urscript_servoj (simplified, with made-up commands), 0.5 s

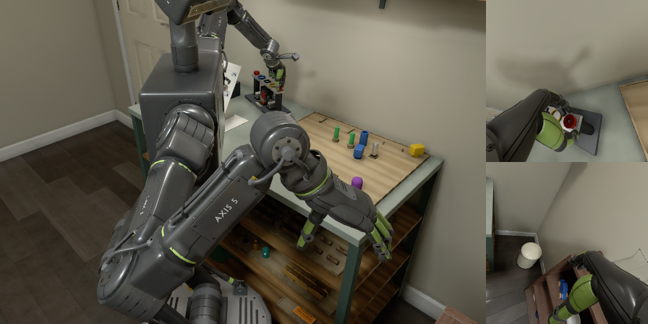R joints -34 75 79 119 89 -98 15, 315 -462 358, 0 0 -100, 100 0 0, 96, tips 15 -12 123, 21 106 124, 4 106 125, -13 107 122, -28 104 102. L joints -5 118 -46 92 69 -29 95, 301 710 141, 1 1 -100, -33 -94 -1, 37, tips 18 -21 124, 23 -73 125, 6 -73 125, -10 -42 58, -22 -40 53. Torso joints 443. Base. Camera 174 -902 801, -2 84 -55, 100 1 -1
right: servoj([-0.6006, 1.3120, 1.3798, 2.0762, 1.5597, -1.7180, 0.2534])
right: rq_move(0)
right: set_thumb([0.015, -0.012, 0.123])
right: set_index([0.021, 0.106, 0.124])
right: set_middle([0.004, 0.106, 0.125])
right: set_ring([-0.013, 0.107, 0.122])
right: set_little([-0.028, 0.104, 0.102])
left: servoj([-0.0920, 2.0611, -0.8088, 1.6038, 1.2082, -0.5094, 1.6512])
left: rq_move(157)
left: set_thumb([0.018, -0.021, 0.124])
left: set_index([0.023, -0.073, 0.125])
left: set_middle([0.006, -0.073, 0.125])
left: set_ring([-0.010, -0.042, 0.058])
left: set_little([-0.022, -0.040, 0.053])
set_torso([0.443])
set_base([0.000, 0.000, 0.0000])

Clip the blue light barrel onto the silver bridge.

left: servoj([-0.0841, 2.0831, -0.8141, 1.6075, 1.2472, -0.5048, 1.6205])
left: rq_move(149)
left: set_thumb([0.016, -0.018, 0.124])
left: set_index([0.023, -0.075, 0.126])
left: set_middle([0.006, -0.074, 0.125])
left: set_ring([-0.010, -0.040, 0.065])
left: set_little([-0.022, -0.040, 0.058])
set_base([0.000, 0.000, 0.0005])
